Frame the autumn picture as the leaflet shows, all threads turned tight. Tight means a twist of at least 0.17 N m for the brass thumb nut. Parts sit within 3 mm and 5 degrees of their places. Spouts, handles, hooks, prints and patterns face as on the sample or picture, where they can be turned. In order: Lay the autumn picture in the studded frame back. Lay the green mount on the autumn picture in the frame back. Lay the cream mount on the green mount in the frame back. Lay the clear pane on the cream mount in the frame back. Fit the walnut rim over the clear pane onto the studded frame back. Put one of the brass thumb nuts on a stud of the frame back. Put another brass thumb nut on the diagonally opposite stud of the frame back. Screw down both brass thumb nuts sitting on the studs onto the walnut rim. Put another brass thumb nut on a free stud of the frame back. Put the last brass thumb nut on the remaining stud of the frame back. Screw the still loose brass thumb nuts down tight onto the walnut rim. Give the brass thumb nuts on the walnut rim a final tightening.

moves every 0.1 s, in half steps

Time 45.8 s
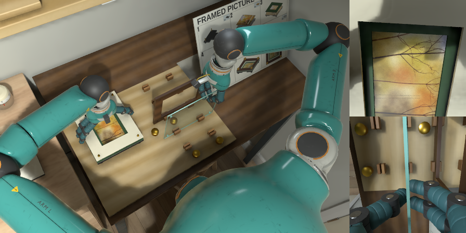C561 R545693374500600500445500584000t500494645i512508646m488507646e618641390 L467724362503600507585494553126t500590636i512411636m488410636e425651297

hold
hold
Lt500494503m500507504
hold
L499512499
L500506497
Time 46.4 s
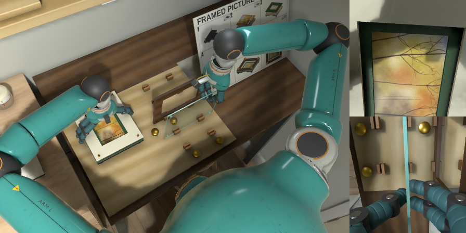C561 R545693374500600500445500584000t500494645i512508646m488507646e618642390 L467724362503600506585495553126t500590635i512410636m488410636e426651297

L501502499
L500500500
L500506500
L500512500
L500516500
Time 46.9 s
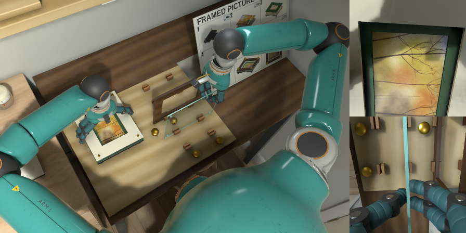C561 R545693374500600500445500584000t500494645i512508646m488507646e618641390 L467724362503600506585494553126t500590635i512411637m488410636e426651297

L501520499
L501520499
Rt500524486m500478489
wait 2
L501512499
L500510500
L500506500500500500500
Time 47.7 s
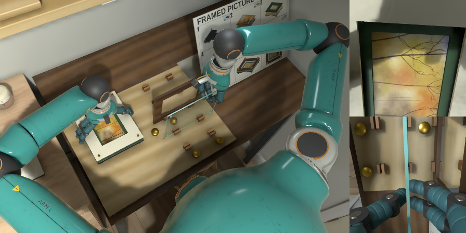C561 R545693374500600500445500584000t500494645i512508646m488507646e618642390 L467725362503600506585494553126t500591635i512410636m488409635e426651297

L500504500
L500502500
L499502499
L499502499
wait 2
L500502500
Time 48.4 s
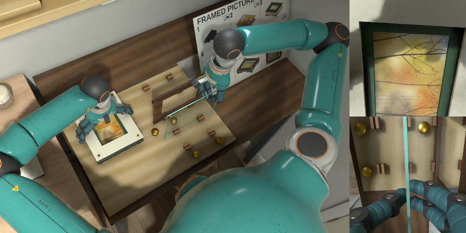C561 R545693374500600500445500584000t500493645i512508646m488507646e618641390 L467724362502600506585495553126t500591635i512411637m488411636e425651297

L501500499
hold
L500500500t500492505m500503503
L500498500
hold
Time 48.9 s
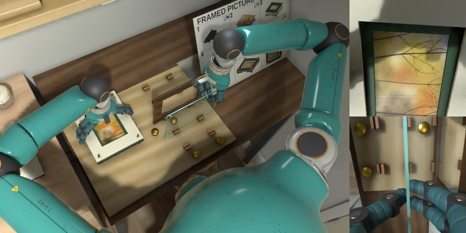C561 R544693374500600500445500584000t500493645i512508646m488507646e618641390 L467724362503600506585494553126t500591635i512412637m488410637e425651297

hold
L500498500
hold
hold
L500502500499500499500
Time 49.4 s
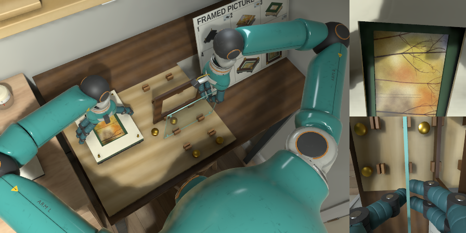C561 R544693374500600500445500584000t500494645i512508646m488507646e618641390 L467724362503600506585494553126t500591635i512412637m488410637e425651297

L501504501496500499500
Rt500523486i500480489m500478488 L503504500494500497500
L501504499494500497500
L500506500496500499500
L500508500497500500500
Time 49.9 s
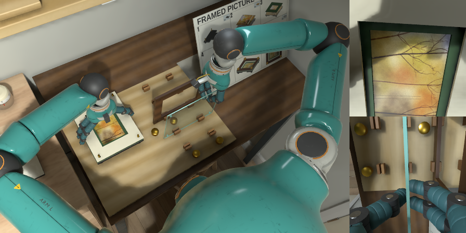C561 R544693374500600500445500584000t500493645i512507646m488507646e618641390 L467725362505600502585495553126t500591635i512412637m488410637e426652298

L500508500
L500506500
hold
hold
hold
L500500500499500499500t500496503i500503502m500502501
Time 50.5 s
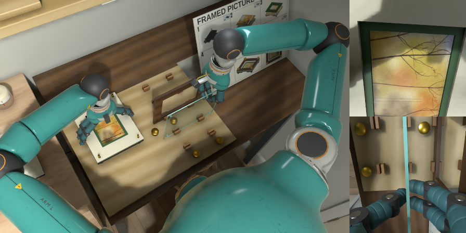C561 R544693374500600500445500584000t500493645i512507646m488507646e618641390 L467726362505600501585495553126t500590636i512412637m488410637e426652298

Lt500501500i500500501m500500501
Lt500501499i500499499m500498499
R500498500 L500498500t500502498i500498498m500497498
R500490500 L500490500t500503497i500496498m500497497
R500478500 L499476499t500503497i500496498m500497497
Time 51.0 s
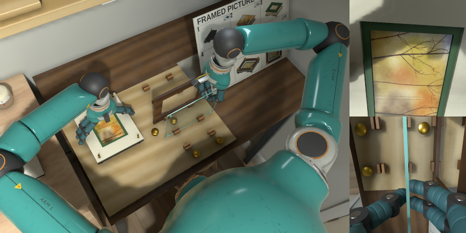C561 R544692374500600500445500584000t500493645i512508646m488507646e617641390 L467725362505600501585495553126t500594633i512407635m488407635e426652298

R500460500 L497456497501500499500t500502498i500497498m500496497
R497444497 L493436493506498494500m500498498
R487434490 L479420481514496483500
R469434480 L463410471521494470500t500504497i500495497m500497498
R439456461e424476514 L454408464527494462500e471490436
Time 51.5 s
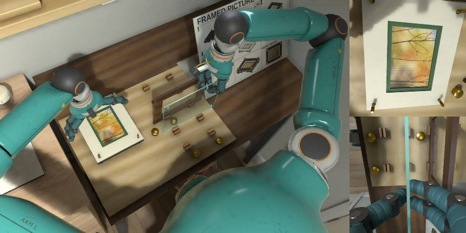C561 R540676371500600500445500584000t500493645i512508646m488507646e612636391 L462704358520597513580476554126t500597630i512404632m488404632e419645285

R417482447 L449410460529494458500e460480374
R408496441 L448412459531492458500e468482365
R411500444 L451414461530492459500e481492378
R425500453 L458424469526494463500e492494404
R441500463 L466438474521496470500
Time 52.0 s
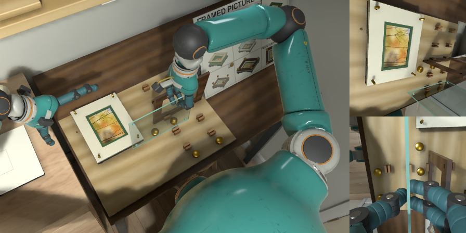C561 R518675357501600500445500584000t500493645i512508646m488507646e583633392 L450681349550577539561437547126t500599629i512401631m488402631e412642254

R462498476 L477456483514496480500
R477500486 L486476489507498487500
R489500494 L494488497504500493500
hold
hold
hold
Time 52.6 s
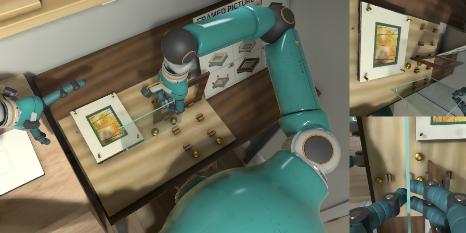C561 R513675354500600500445500584000t500493645i512508646m488507646e576632391 L447676347555570544555429544126t500599629i512401631m488402631e413642247

hold
hold
L501502499
hold
L500502500
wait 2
R496500501496508501500
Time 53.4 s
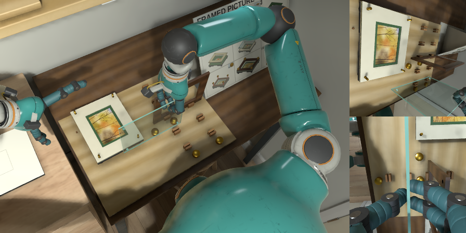C561 R513675354500600500446500584000t500493645i512508646m488507646e576632391 L447676347555571544555429544126t500599629i512401631m488402631e413642247

R489500503491516503500
R480500506483528503500
R473500507476540504500
R466500508469554505500
R460502511465562507500
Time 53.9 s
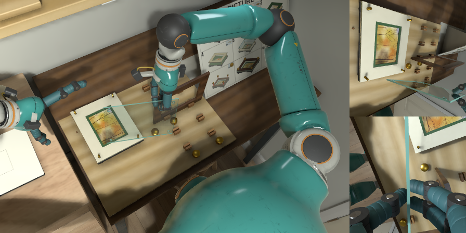C561 R506676355493598480479518596000t500493645i512508646m488507646e578636392 L447676347555571544555429544126t500599629i512401631m488402631e413642247

R457504511465564507500t500523487e518520507 L507504504
R457504511465564507500e521522507 L515510510
R456506510465562507500e521524507 L528520520
R455510511465562507500 L539526529
R455516511465562507500 L544530533
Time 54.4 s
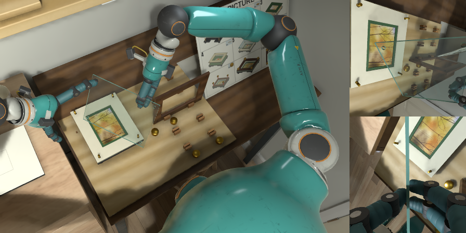C561 R493678358469586460533549581000t500493645i512508646m488507646e583642394 L454681352556571544555429544126t500599629i512401631m488402631e412644251

R453516510466560508500 L542528531
R459516507470554507500 L531520523
R466514505476546504500 L520512514
R476508504483532503500 L510506507
R486504503489518503500
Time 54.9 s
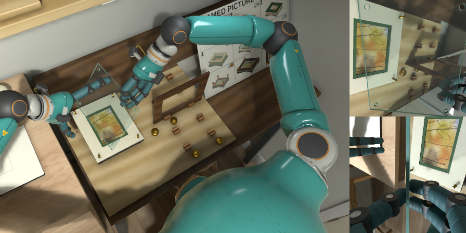C561 R483681359449575458557566549000t500493645i512508646m488506646e586648395 L460685356556570544555429544126t500599629i512401631m488402631e412646257

R493502501494508503500
hold
hold
hold
hold
L504506504500500497500
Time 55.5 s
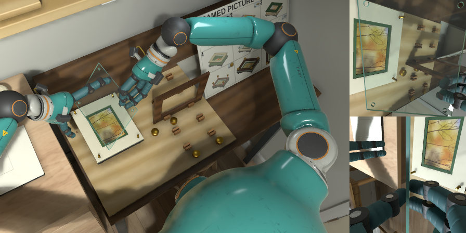C561 R483681359447574458558567546000t500493645i512508646m488506646e587649395 L460685356556570544555429544126t500599629i512401631m488402631e412646257

L511516511500502494500
L520528520500504489500
L525534526500504486500
L528536526500502489500
L528532523500500494500t500494505i500505503m500505503
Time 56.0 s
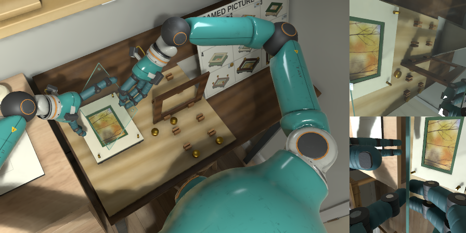C561 R483681359448574458558567546000t500493645i512508646m488506646e587649395 L466692361563565543549424543126t500599629i512401631m488402631e412653264

L523524517500500497500t500486510i500513508m500513508
L515516510t500486510m500513508
L508508506t500494504i500511507m500511507
Ri500479488m500479489 Lt500501499i500501500m500501500
Lt500498501i500502501m500502501
